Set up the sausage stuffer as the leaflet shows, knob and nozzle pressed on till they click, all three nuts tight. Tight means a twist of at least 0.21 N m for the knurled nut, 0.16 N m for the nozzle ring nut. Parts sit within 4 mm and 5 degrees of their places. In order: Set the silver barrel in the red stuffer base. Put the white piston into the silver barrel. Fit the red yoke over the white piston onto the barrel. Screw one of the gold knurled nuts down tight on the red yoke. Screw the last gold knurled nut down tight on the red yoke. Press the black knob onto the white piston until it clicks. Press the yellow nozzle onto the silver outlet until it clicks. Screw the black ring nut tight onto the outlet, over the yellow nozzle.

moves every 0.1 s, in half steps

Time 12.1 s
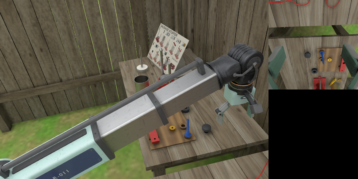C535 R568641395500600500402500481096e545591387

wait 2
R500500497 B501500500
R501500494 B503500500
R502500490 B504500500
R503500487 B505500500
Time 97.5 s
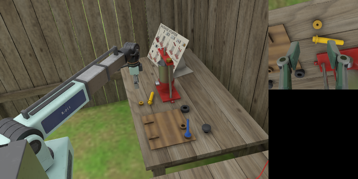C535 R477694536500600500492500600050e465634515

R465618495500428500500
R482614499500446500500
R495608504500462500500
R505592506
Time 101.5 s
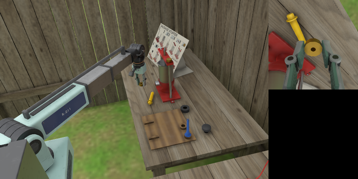C535 R485699553500600500407500537031e472641532

R524394568500350500500
R527396568500350500500
R532396569500350500500
R538398570500350500500
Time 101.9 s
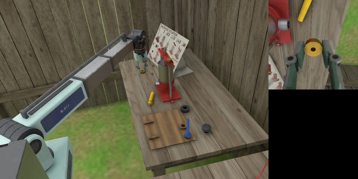C535 R489683563500600500408500460031e476627542

R542400569500350500500
R550402568500350500500
R558406566500350500500
R567410564500350500500
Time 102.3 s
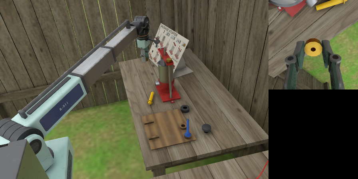C535 R496667574500600500464500407031e483613553

R576416562500348500500
R585420560500352500500
R596428562500370500500
R600438561501394502500
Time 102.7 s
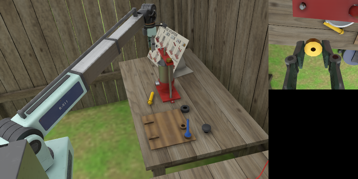C535 R508655584500600500539500408031e495602563

R587468551501426502500
R567498539502456499500
R539524523502478499500
R522534511
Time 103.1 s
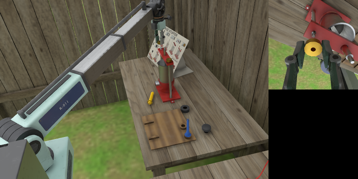C535 R520652590500600500566500425031e506599570

R508530504
hold
hold
hold
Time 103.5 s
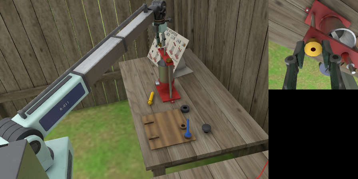C535 R521656591500600501568500426031e507602570

hold
R500502500
R500504500
R500508500498500501500
R500514500
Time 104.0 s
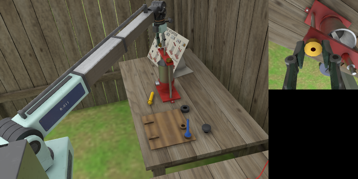C535 R521657591500600500567500426031e507603570

R500516500
R500516500
R500516500
R500514500
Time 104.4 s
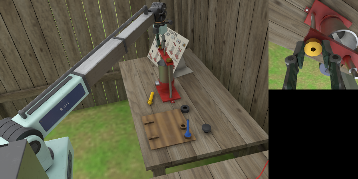C535 R521659591500600500568500426031e507605570

hold
hold
hold
R502502499500518500500
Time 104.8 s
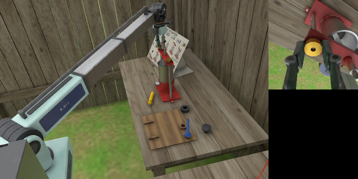C535 R521660591500600500567500426031e507606570

R502502499500540500500
R502502499500580500500
R502502499500616500500
R502502499499644498500
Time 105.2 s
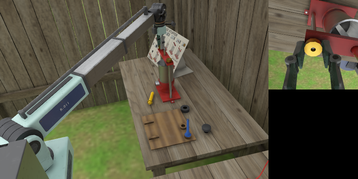C535 R521660591499600500532500405031e507606570

R502502499499658498500
R500502500499662498500
R500502500500664500500
R500502500500664500500
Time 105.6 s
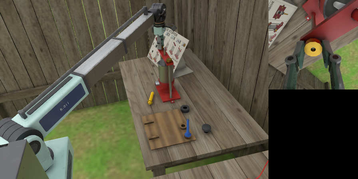C535 R521660591500600500450500413031e507606570

R500502500500666500500
R500502500500666500500
R500502500500666500500
R500502500500666500500
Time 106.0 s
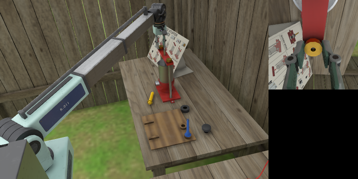C535 R521660591500600500401500483031e507606570

R500502500500666500500
R500502500500666500500
R500502500500666500500
R500502500500666500500
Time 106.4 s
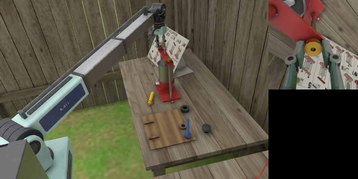C535 R521660591500600500424500564031e507606570

R500502500500664500500
R500502500500664500500
R500502500500666500500
R500502500500666500500
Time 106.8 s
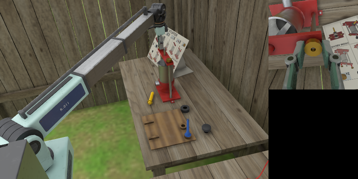C535 R521660591500600500500500600031e507606570

R500502500500666500500
R501502502500666500500
R501502502500666500500
R501502502500666500500
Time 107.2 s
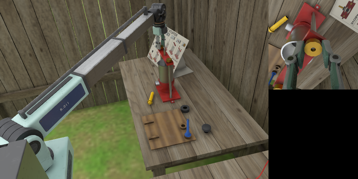C535 R521660591500600500576500564031e507606571

R501502502500664500500
R501502502500664500500
R500502500500658500500
R502502499500618500500
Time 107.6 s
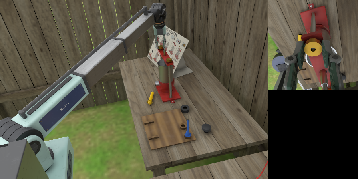C535 R521660591500600500599500485031e507606571

hold
hold
R501502502500512500500
hold
